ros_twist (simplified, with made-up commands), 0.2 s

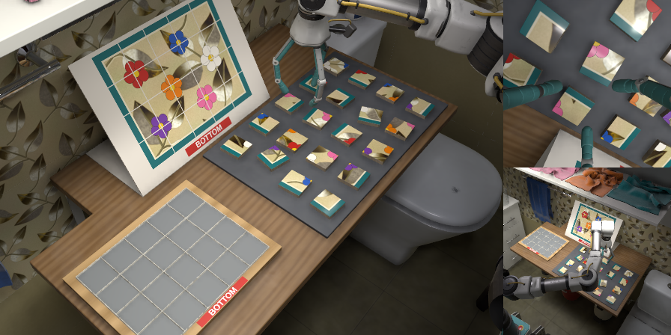R 620 -477 74, 0 1 -100, 8 100 1, 69, tips 0 -41 200, 36 21 200, -36 21 200. Base. Camera 204 388 859, 36 -56 -74, -84 -55 1

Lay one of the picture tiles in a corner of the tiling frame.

twist: {linear: {x: 0.050, y: -0.241, z: -0.048}, angular: {x: -0.01, y: -0.02, z: -0.03}}
gripper: {position: 0.070}
thumb: {thumb_x: 0.000, thumb_y: 0.000, thumb_z: 0.000}
index: {index_x: 0.000, index_y: 0.000, index_z: 0.000}
middle: {middle_x: 0.000, middle_y: 0.000, middle_z: 0.000}
cmd_vel: {linear: {x: 0.000, y: 0.000}, angular: {z: 0.00}}
